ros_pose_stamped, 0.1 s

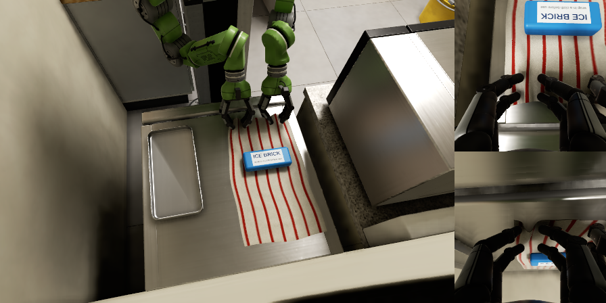R 415 -57 24, 50 -5 -87, 10 99 0, 26, tips 18 -20 146, 18 21 146, -18 20 146, -18 -19 146. L 428 73 24, 50 -5 -86, -10 -99 0, 21, tips 18 19 146, 18 -18 146, -18 -25 146, -18 20 146. Base. Camera 857 -208 743, -43 11 -90, 25 97 0
right_pose: {position: {x: 0.4150, y: -0.0573, z: 0.0237}, orientation: {x: 0.050, y: 0.965, z: -0.012, w: 0.259}}
right_gripper: {position: 0.0256}
right_thumb: {thumb_x: 0.0177, thumb_y: -0.0205, thumb_z: 0.1465}
right_index: {index_x: 0.0184, index_y: 0.0211, index_z: 0.1459}
right_middle: {middle_x: -0.0184, middle_y: 0.0203, middle_z: 0.1462}
right_ring: {ring_x: -0.0184, ring_y: -0.0186, ring_z: 0.1465}
left_pose: {position: {x: 0.4284, y: 0.0735, z: 0.0239}, orientation: {x: 0.964, y: -0.050, z: 0.261, w: 0.011}}
left_gripper: {position: 0.0213}
left_thumb: {thumb_x: 0.0184, thumb_y: 0.0189, thumb_z: 0.1464}
left_index: {index_x: 0.0184, index_y: -0.0184, index_z: 0.1465}
left_middle: {middle_x: -0.0184, middle_y: -0.0251, middle_z: 0.1462}
left_ring: {ring_x: -0.0184, ring_y: 0.0205, ring_z: 0.1458}
base: {forward: 0.0000, left: 0.0000, turn_left: 0.000}

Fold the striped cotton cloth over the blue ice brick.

right_pose: {position: {x: 0.4160, y: -0.0530, z: 0.0214}, orientation: {x: 0.051, y: 0.965, z: -0.011, w: 0.258}}
right_gripper: {position: 0.0188}
right_thumb: {thumb_x: 0.0187, thumb_y: -0.0156, thumb_z: 0.1465}
right_index: {index_x: 0.0184, index_y: 0.0180, index_z: 0.1463}
right_middle: {middle_x: -0.0184, middle_y: 0.0163, middle_z: 0.1462}
right_ring: {ring_x: -0.0184, ring_y: -0.0136, ring_z: 0.1465}
left_pose: {position: {x: 0.4281, y: 0.0695, z: 0.0216}, orientation: {x: 0.964, y: -0.049, z: 0.260, w: 0.013}}
left_gripper: {position: 0.0136}
left_thumb: {thumb_x: 0.0184, thumb_y: 0.0150, thumb_z: 0.1463}
left_index: {index_x: 0.0184, index_y: -0.0134, index_z: 0.1465}
left_middle: {middle_x: -0.0184, middle_y: -0.0210, middle_z: 0.1462}
left_ring: {ring_x: -0.0184, ring_y: 0.0175, ring_z: 0.1468}
base: {forward: 0.0001, left: -0.0001, turn_left: 0.000}
